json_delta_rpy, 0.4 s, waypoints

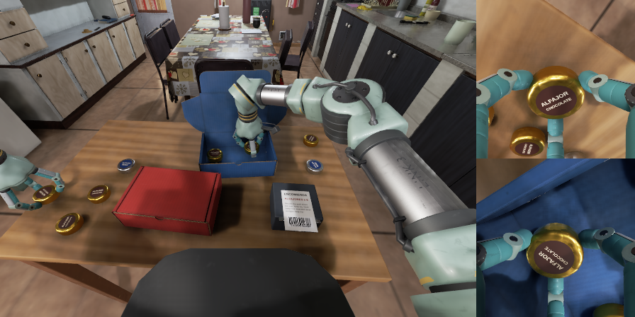R 652 -48 33, 16 -13 -98, -58 79 -20, 52, tips 0 -34 146, 29 17 146, -29 17 146. L 432 566 44, 10 -3 -99, 53 85 2, 52, tips 0 34 146, 29 -17 147, -30 -17 146. Base. Head 0 45. Camera 108 4 518, 70 0 -71, 0 -100 0

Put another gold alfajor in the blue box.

{"right": {"position": {"x": -0.1, "y": 0.4, "z": -5.2}, "rotation": {"roll": 0.0, "pitch": -0.3, "yaw": -0.1}, "grip": 0.42, "thumb": {"thumb_x": 0.0, "thumb_y": -3.9, "thumb_z": 0.3}, "index": {"index_x": 3.6, "index_y": 2.3, "index_z": 0.4}, "middle": {"middle_x": -3.6, "middle_y": 2.3, "middle_z": 0.4}}, "left": {"position": {"x": 14.7, "y": -41.6, "z": 79.0}, "rotation": {"roll": 0.0, "pitch": -0.2, "yaw": 0.5}, "grip": 0.26, "thumb": {"thumb_x": 0.0, "thumb_y": -4.9, "thumb_z": -1.5}, "index": {"index_x": -6.6, "index_y": 4.1, "index_z": -1.9}, "middle": {"middle_x": 6.5, "middle_y": 3.5, "middle_z": -1.7}}, "base": {"forward": 0.0, "left": -0.2, "turn_left": 0.0}}
